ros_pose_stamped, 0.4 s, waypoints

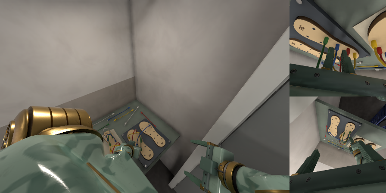R 310 37 306, 18 63 -76, -83 -32 -46, 100. L 240 305 65, 51 27 -82, -49 87 -2, 19. Base. Head 46 39. Camera 90 61 707, 54 56 -63, 72 -70 0
right_pose: {position: {x: 0.3101, y: 0.0369, z: 0.3056}, orientation: {x: -0.808, y: 0.477, z: 0.088, w: 0.335}}
right_gripper: {position: 0.1000}
left_pose: {position: {x: 0.2402, y: 0.3054, z: 0.0652}, orientation: {x: -0.243, y: 0.922, z: 0.067, w: 0.293}}
left_gripper: {position: 0.0187}
base: {forward: 0.0000, left: 0.0000, turn_left: 0.000}
head: {pan: 0.799, tilt: 0.682}

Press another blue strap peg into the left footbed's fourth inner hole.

right_pose: {position: {x: 0.3105, y: 0.0370, z: 0.3057}, orientation: {x: -0.806, y: 0.479, z: 0.091, w: 0.337}}
left_pose: {position: {x: 0.2230, y: 0.3007, z: 0.1171}, orientation: {x: -0.068, y: 0.936, z: 0.158, w: 0.306}}
left_gripper: {position: 0.0257}
base: {forward: 0.0001, left: -0.0003, turn_left: 0.001}
